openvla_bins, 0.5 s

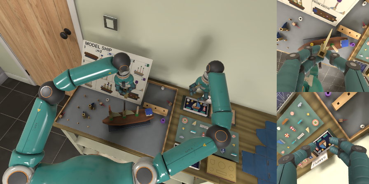R 326 20 971, -8 54 84, -57 -72 41, 29, tips 0 -24 145, 12 23 147, -12 23 147. L -66 -7 890, 0 49 87, 100 -1 1, 4, tips 0 12 145, 12 -13 147, -12 -5 146. Base. Camera 1839, 8 -55 -83

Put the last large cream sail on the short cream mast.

128 128 128 128 128 128 59 128 128 128 128 128 128 128 128 128 158 150 108 135 167 191 0 128 127 127 128 128 127 128 129 127 128 128 128
